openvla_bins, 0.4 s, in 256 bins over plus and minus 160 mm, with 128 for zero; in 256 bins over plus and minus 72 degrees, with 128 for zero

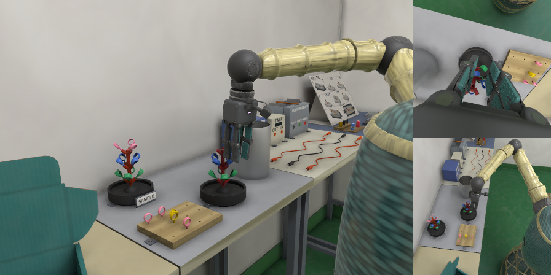R 82 40 951, -6 95 31, -71 18 -68, 28. Camera 1261, -2 -97 -26

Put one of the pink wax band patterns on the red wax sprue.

93 124 102 118 183 136 64
